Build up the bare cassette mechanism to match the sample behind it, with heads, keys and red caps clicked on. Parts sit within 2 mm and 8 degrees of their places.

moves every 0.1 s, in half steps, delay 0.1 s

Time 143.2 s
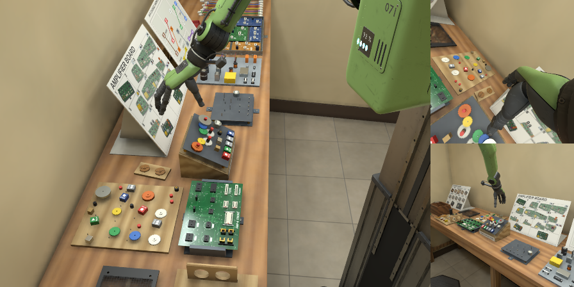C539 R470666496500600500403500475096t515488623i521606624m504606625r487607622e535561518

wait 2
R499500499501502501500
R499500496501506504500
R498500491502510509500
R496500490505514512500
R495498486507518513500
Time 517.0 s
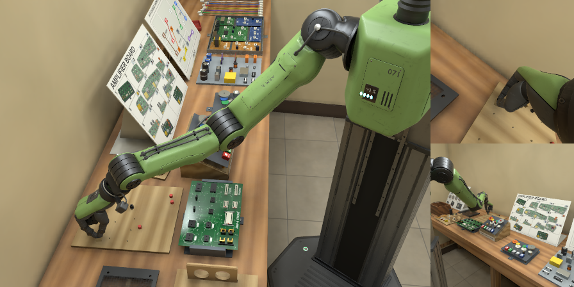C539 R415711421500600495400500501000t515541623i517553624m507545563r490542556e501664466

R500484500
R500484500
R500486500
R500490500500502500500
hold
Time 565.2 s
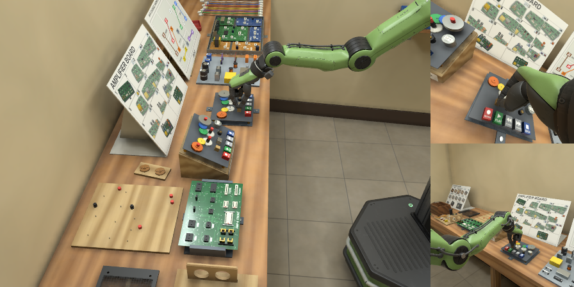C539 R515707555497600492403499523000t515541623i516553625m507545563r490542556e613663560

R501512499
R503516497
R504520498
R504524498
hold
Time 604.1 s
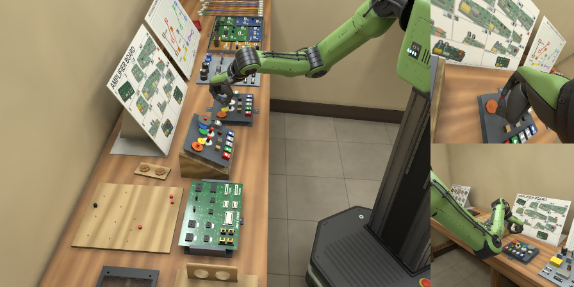C539 R499704551500600500429500570000t518535606i519555608m507545564r490543557e583674566

R502538499500492500500
R502518499500496500500
R500506500500498500500
hold
hold
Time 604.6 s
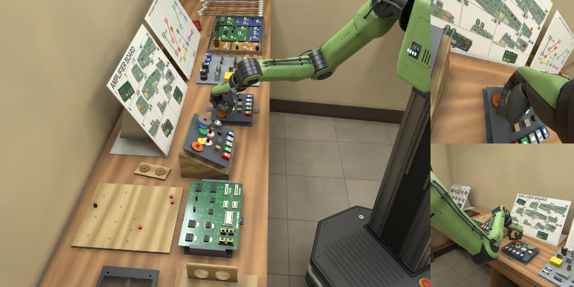C539 R499711551500600500425500566000t518535606i519555608m507545564r490543557e585675566

R500500500
R500502500500498500500
R500506500
R500508500500498500500
R499506498
R500504500
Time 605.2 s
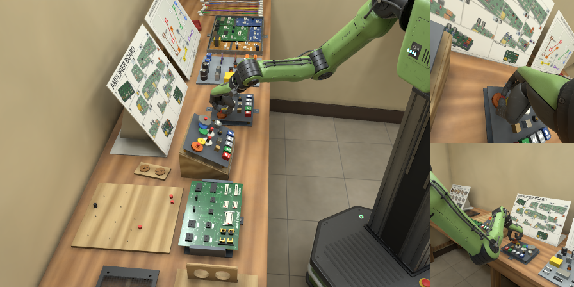C539 R499712551500600500424500565000t518535606i519555608m507545564r490543557e585675566

hold
hold
hold
Rt500501500i500498499
Rt500501500i500499500
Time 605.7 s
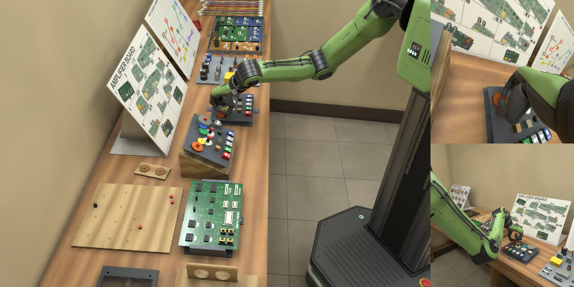C539 R499712551500600500424500565000t518535606i519555608m507545564r490543557e585675566

Rt500499500i500502500
Rt500497501i500503500
Rt500496500i499504500
hold
Rt500499499i499504500m500499502r500499502
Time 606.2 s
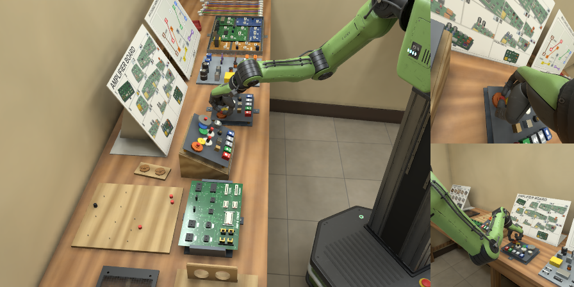C539 R499712551500600500424500565007t518530607i518559608m507545564r490543557e585675566

Rt500501500m500499505r500499505
Rm500499507r500499505
R499498498m500500506r500499505
R499494498m500500505r500499504
R500490500500502500500m500500502r500499503
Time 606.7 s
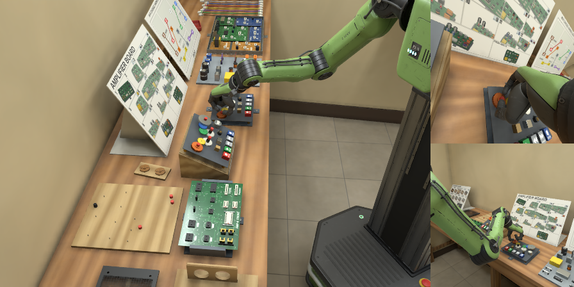C539 R499712551500600500424500565007t518531607i518562608m507544572r490541564e585675566

R502488499t500505500i501495500m500500502
R502488499500502500500
R502490499500502500500i501495500
R502496499i501495500
R502502499i500495500
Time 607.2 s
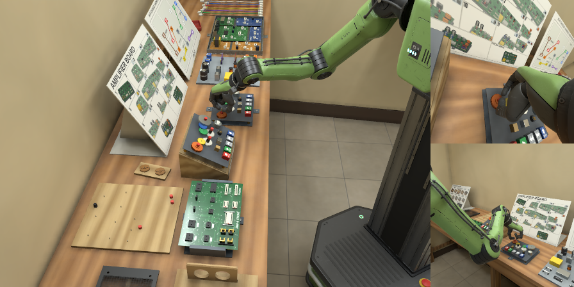C539 R499709551500600500426500567000t518536607i519556608m507544574r490540566e584675566

R500506500t499501500i500495500
R500508500500498500500t500503500
R502510499500496500500
R503512501t500504499i500499499
R503512501500498500500t500504500
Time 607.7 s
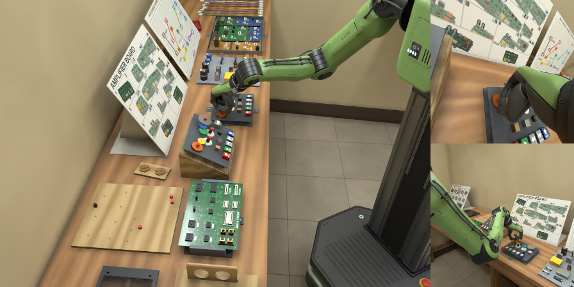C539 R499711551500600500424500565000t518539606i519552608m507544574r490540566e585675566

R503516501500498500500t500504500i500499500
R503518501500496500500t500501499i500498499
R504520502t501503498i501495498m500500497r500500497
Rt501505497i501492497
R504518502m500500497r500500497
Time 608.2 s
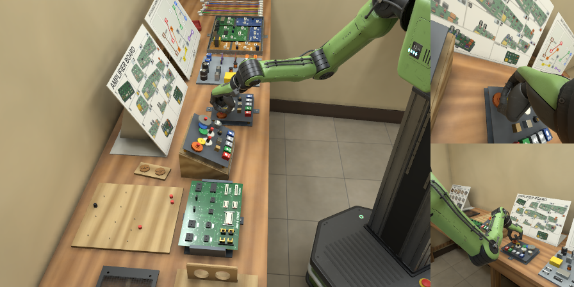C539 R499712550498600500423499564000t517541605i519552606m507544572r490540564e586675567

Rm500500497r500500497
Rm500500497
Rm500500497r500500497
Rm500500497r500501497
R502514503m500500497
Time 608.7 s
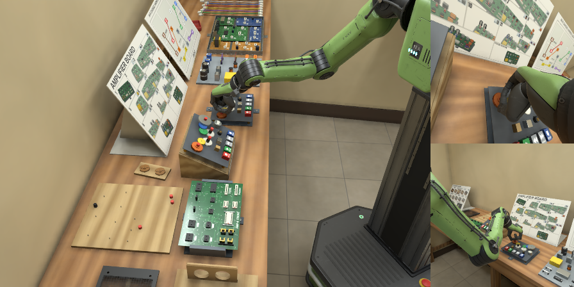C539 R499712550498600500423499564000t517541605i519551606m507544568r490541559e586675567

R502508503501502497500m500500497r500501497
R502502503m500500497
R501496502501504497500r500501498
R501490502501506497500m500501498
R501482502t501507496i501493496r500501499
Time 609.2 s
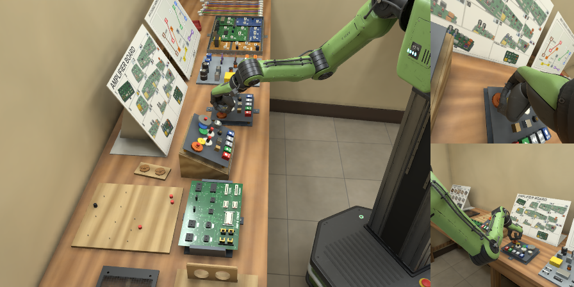C539 R499711550500600500424500565000t517540606i519550607m507544564r490542556e585675567

R497472499500506500500t501506497i501495497r500501500
R494462499500508500500t501500499i499502499m499499504r500499504
R487448499500510500500t501493502i497510501m499499506r500499505
R483430496500510500500t500491501i498513501m500498508r500497508
R478416493500510500500t500492501m500500505r500498507
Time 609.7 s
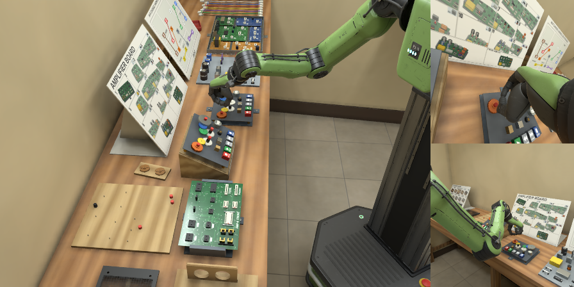C539 R498702550500600500429500570000t518537606i519555607m506544568r490542560e581673566

R475404490i499505500r500499505
R470400486502496499500m500501503
R464400481503484498500m500500503
R463412476506474494500m500500502
R467426471506468494500m500500501
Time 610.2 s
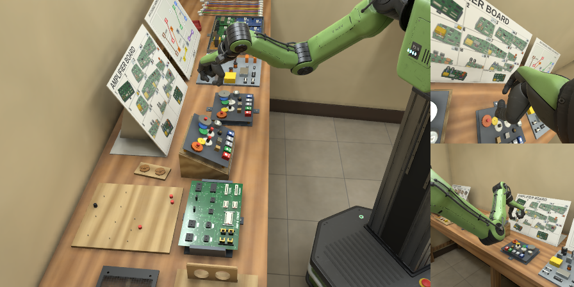C539 R489675546502600502425500566007t518531607i518563608m506543574r490540566e565664558

R469444467507466496500
R473460465507464496500
R475472466508464495500
R479480464508464497500
R481488460508464497500
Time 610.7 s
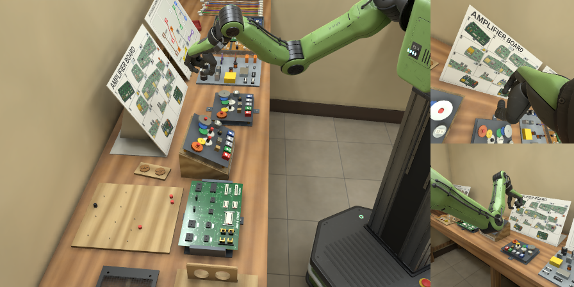C539 R483665538504599510408500539008t518531607i518563608m506543574r490540566e557660550

R483494456508464497500
R488498453508466497500
R493504449506468498500
R498506449504472500500
R505506449503476501500
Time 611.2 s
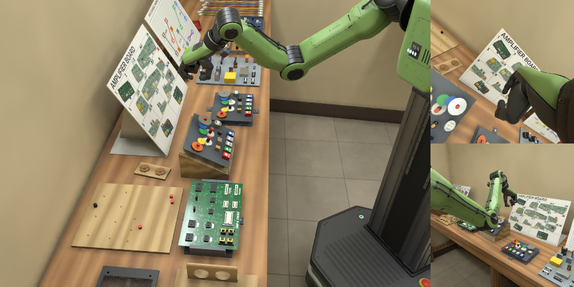C539 R480664528503599517401500513008t518531607i518563608m506543574r490540566e556660543

R507504460501482502500
hold
hold
hold
B501500501
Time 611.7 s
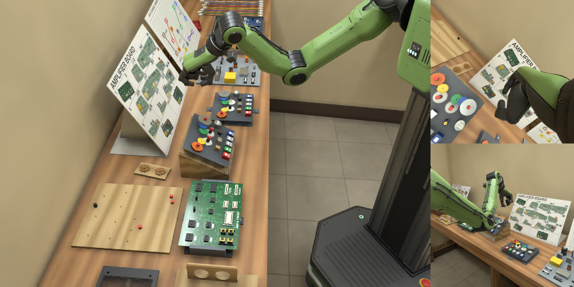C539 R481665522500598518400500503008t518531607i518563608m506543574r490540566e557662539

B509500509
B524500523
R496502493 B540501539
B551502551
B557503556
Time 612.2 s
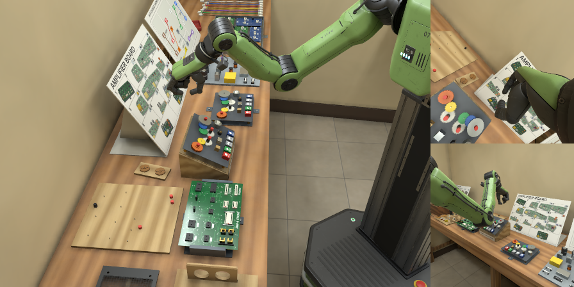C539 R470665504499599517400499495008t518531607i518563608m506543574r490540566e547662530

B555503553
R503496501500500500500 B546502544
B532501530
R506496504 B516501514
R507496508
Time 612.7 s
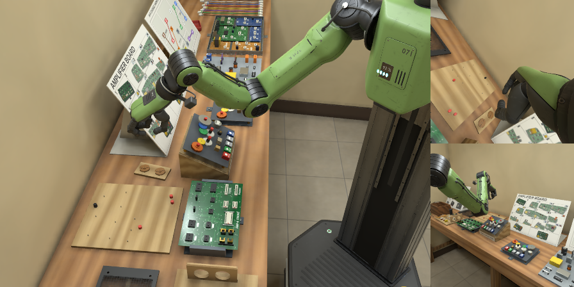C539 R450666462497598517402500480008t518531607i518563608m506543574r490540566e520662497

hold
hold
R499502496500500500500
hold
hold
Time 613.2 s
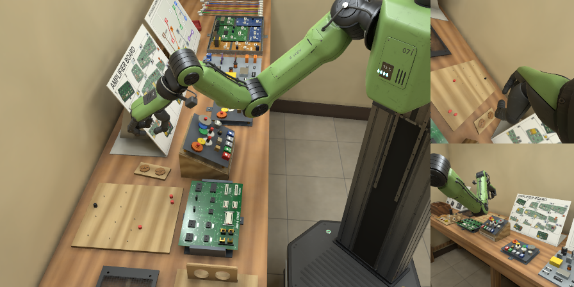C539 R451665464496598517402500480008t518531607i518563608m506543574r490540566e521662498

hold
R496496482500492500500
R488496460500484500500
R479496435500476500500
R475504420500472500500
